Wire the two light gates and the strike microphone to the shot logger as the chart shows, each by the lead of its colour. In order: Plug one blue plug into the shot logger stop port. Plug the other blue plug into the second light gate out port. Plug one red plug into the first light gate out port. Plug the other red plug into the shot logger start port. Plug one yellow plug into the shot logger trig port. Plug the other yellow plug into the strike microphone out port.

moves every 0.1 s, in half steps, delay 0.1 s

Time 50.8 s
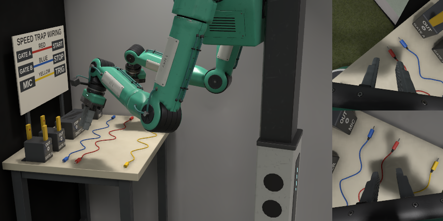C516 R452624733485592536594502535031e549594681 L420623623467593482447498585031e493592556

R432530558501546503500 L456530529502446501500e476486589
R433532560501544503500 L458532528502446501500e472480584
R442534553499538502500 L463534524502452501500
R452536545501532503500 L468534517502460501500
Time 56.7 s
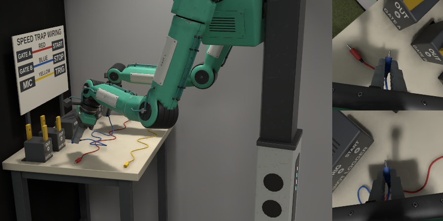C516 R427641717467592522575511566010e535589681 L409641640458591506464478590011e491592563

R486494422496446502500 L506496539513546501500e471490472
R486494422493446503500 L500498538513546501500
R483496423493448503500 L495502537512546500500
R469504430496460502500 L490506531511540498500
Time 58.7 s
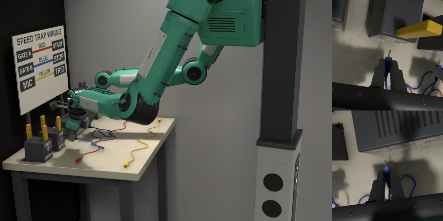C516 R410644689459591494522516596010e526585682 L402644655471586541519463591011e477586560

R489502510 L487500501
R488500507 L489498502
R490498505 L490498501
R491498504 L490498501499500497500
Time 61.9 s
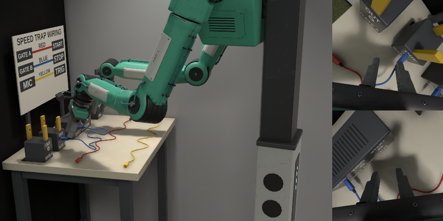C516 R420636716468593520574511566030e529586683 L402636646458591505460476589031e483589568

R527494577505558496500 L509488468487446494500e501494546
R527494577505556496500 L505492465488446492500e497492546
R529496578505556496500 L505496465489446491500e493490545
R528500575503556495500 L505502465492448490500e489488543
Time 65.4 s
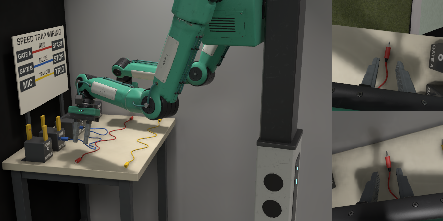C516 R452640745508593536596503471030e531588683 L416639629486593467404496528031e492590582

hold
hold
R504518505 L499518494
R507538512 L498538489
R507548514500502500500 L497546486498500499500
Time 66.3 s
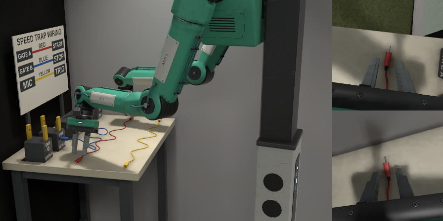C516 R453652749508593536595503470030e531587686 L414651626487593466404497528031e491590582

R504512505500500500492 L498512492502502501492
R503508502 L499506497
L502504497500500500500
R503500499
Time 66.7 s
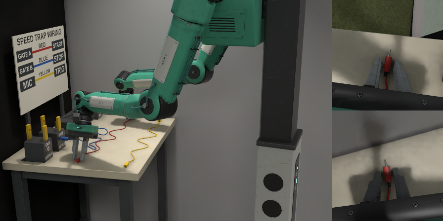C516 R453655751509593536595503470022e530587688 L414654624486593467404496529023e491590580

hold
R501498498500500500477 L500498500500500500477
hold
L503498499
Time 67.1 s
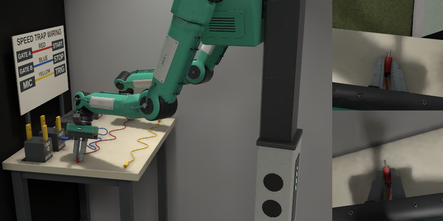C516 R454656751508593536595503470011e530587688 L413655624487593466404497529011e490590580

R503498499
hold
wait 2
R497478482500496500500e505502496 L502482504500506500500
R491458466500490500500 L502466508502514501500
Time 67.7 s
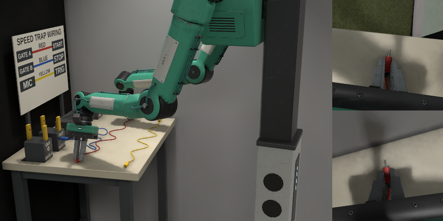C516 R454656751508593536595503470010e530587688 L414655624487593466404497529011e490590580

R485456460500474500500 L503466507502526501500
R483464463500460500500 L501476503501536503500
R482472462499450497500 L497478505501544503500
R478474464499444497500 L496474507502548501500
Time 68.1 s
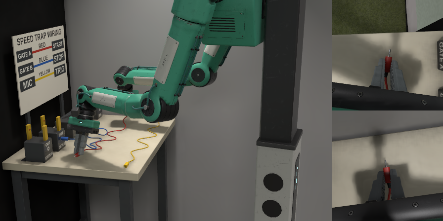C516 R451648743502593537599503488010e535589684 L414649626480593470411495546011e492591576

R475480465499444497500 L496474507502548501500
R472482463500444500500 L494476506503548502500e488498452
R471486460500444500500 L492478502503550502500
R469490459500444500500 L488480497503550502500
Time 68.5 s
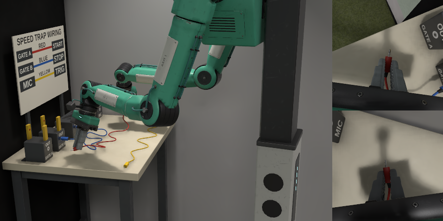C516 R445643736488593535595501530010e539591684 L412644627469593480434494574011e491592567

R468492461499442497500 L483486496504550500500
R467494462499444497500e502498530 L479492496503550499500
R467494462500444500500 L478496498503548499500
R466496464500444500500 L478500500504548500500
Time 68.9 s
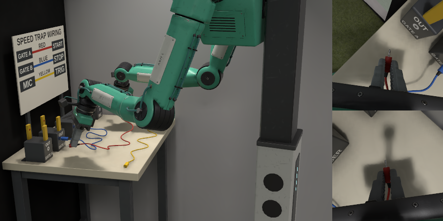C516 R437642727476593528574499567010e541591689 L409641627464593495466492594011e487590556

R465498466500444500500 L479502503504548500500
R464500467500444500500 L481504504504548500500
R456504472500450500500 L482506505503544499500e465480473
R451510480500460500500 L482506505503536499500e469480482
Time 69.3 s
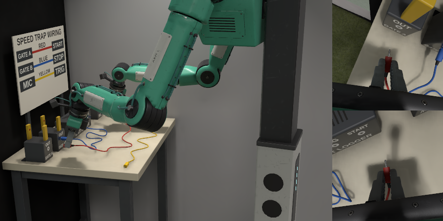C516 R429642719466593516540498592010e540590695 L404642627464593511502489599011e482587548

R453514491500478500500 L475508505502522501500e474486500
R458516499 L473514504500510500500
R477510502 L483508504500504500500
R494500501
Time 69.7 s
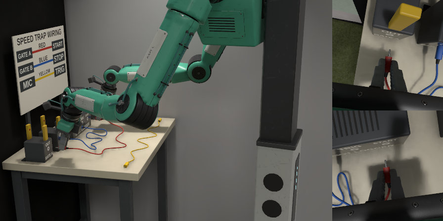C516 R418645717464593510522498597010e530585697 L398644629467593518520488597011e476584546

hold
hold
hold
hold
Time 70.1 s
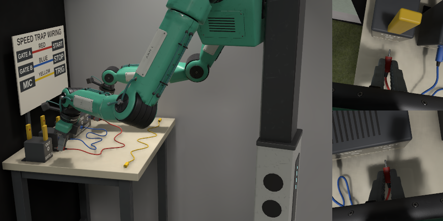C516 R418645717464593510522498597010e529584697 L398644629467593518521488597011e475584547

R499500502 L501498503
L501498503
R502498501
hold
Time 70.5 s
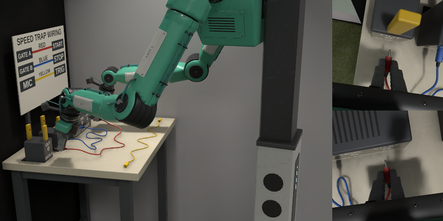C516 R417646717464593510522498597010e529584697 L397645629467593518521489597011e475584547

hold
R497498505499500497500 L494498498501500498500
R491498511500500496500 L486498496
R485496512 L483498496499500497500
R486496510499500497500 L485498498
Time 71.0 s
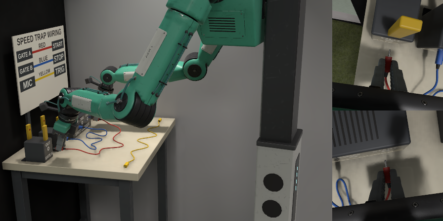C516 R416646718466593510522498597010e527583698 L396645629468593519521488597011e474584548

R488496507 L488498500
R491496504 L490498501
R491498504 L489496502
R488498504 L486496503
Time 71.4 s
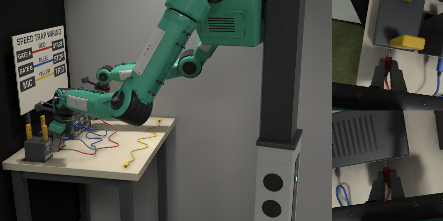C516 R413645720467594510522498597010e522580699 L392645629469593518521488597011e472583549

R484498506 L483498504
R481498507 L481498504
R480498509 L478498505
R476498508 L475498505
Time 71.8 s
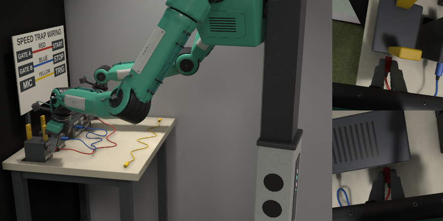C516 R411645720468594509522498598010e519578699 L390645629470594518521488597011e470582551

R476498508 L475498505
hold
L483498504502500504500
hold
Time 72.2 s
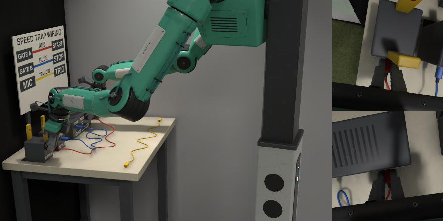C516 R409645720469595509522498598010e516575699 L389645629471594518521488597011e469581553

hold
R495498504501500503500 L494498501501500503500
R506498502500500500500 L504498498502500501500
R509498501 L507498497
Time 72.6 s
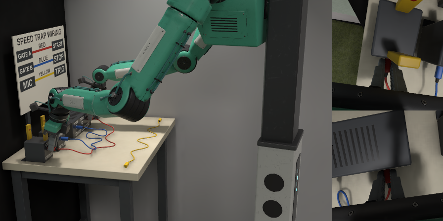C516 R409645720469595509522498598010e516576699 L389645629471594518521488597011e469581553

hold
hold
R503498502501500498520 L503498499500500500520
R504494500 L504494498
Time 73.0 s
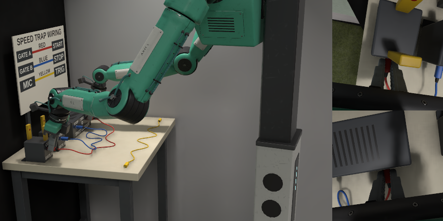C516 R409645720468594509522498598010e518577699 L389645629470594519521487597011e470582551

R520480494500500500500 L519478496
R543466492499502502500 L543466489500498500500
R568458498499512502500 L562460485500486500500
R582460505500526500500 L575464484497470501500
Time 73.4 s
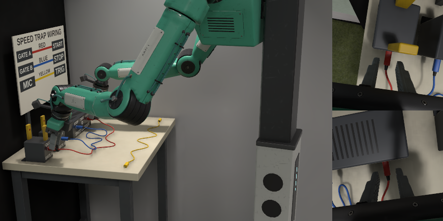C516 R414642720469595509522498597030e523581699 L393641628471594519521487597031e472582548

R586472510500542500500 L578472486497456501500
R580484516499552502500 L574484488497448501500e551526509
R581492518499556502500 L572492491496444500500
R581496521499556502500 L572494491496444500500
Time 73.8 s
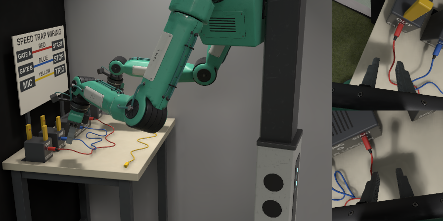C516 R431635722471594517548499588030e539589695 L409635625466594509492488599031e484588545

R581496521499556502500 L575496491496444500500
R582496519502556501500 L577496490497444498500
R582496519502556501500 L579496491497444498500
R581496521502556501500 L579498491497446498500e556516538
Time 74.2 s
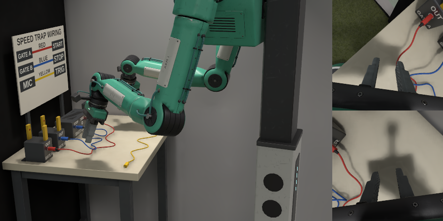C516 R449635726479594526580501560030e550594687 L425634623467594492452490587031e497593551

R582496519501556503500 L578498493497446498500e556512538
R582496519501556503500 L576498492497446498500e560510540
R582498519502556501500 L579498491497444498500e561508542
R581500518502554501500 L579500491498446496500
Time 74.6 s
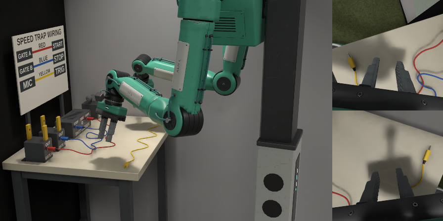C516 R467634731490594533597503523030e558596679 L441634621475594478421493560031e511596558

R575504520500548500500 L572504491498452496500
R566510519500542500500 L563508490497458498500
R548520518503530499500 L546520487498472499500
R532528516503516499500 L530528486498484499500
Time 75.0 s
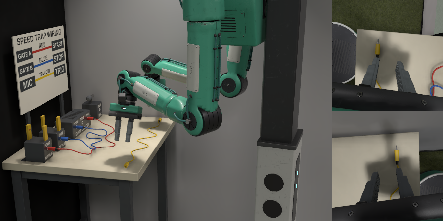C516 R483635735502594534599503486030e563596672 L457635619487595470404496527031e525597565

R518518509500506500500 L515520491
L507506497500498500500
hold
hold
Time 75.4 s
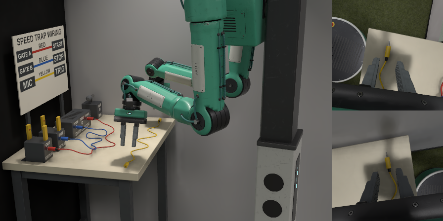C516 R487639738504594535598503479030e564597671 L461639617490594468402496520031e529597565

hold
hold
hold
R501498498 L502498497
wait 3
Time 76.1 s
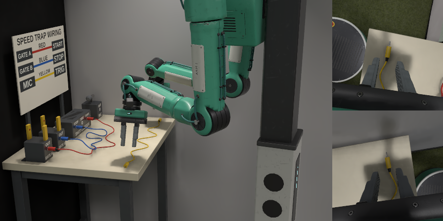C516 R487639737504594535598503479030e564597671 L461639617490594469402496520031e529597565

R503518502 L497520493
R505540508 L496540488e493502488
R504548512 L497548486
R503546514 L495546485
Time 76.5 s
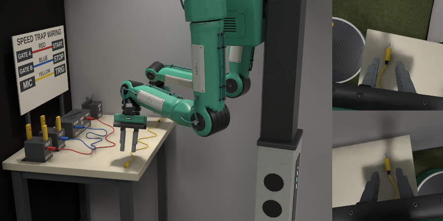C516 R487645739504594535598503479030e565597671 L460645616490594468402496520031e529597564

R502540511e502500515 L497540486
R504534509 L499532487
R503524507 L499522490
R501514506502500501492 L500514493501500498492
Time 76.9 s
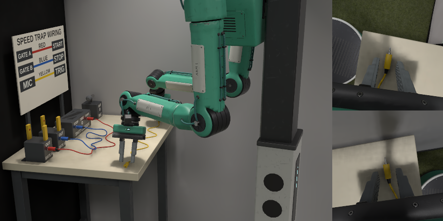C516 R488654741504594535598503479030e565597674 L459653613490594468402496520031e529597562

R501506503 L500508496
R502502501 L501504498
R503500499
hold
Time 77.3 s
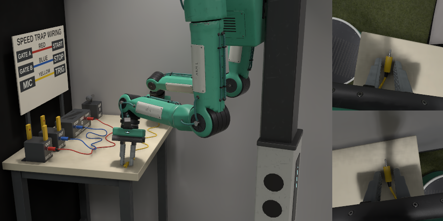C516 R488655742504593535598504479022e565597675 L459655612491595469402497520023e529597562

R503498499500500500477 L500498500500500500477
hold
R501498498
hold
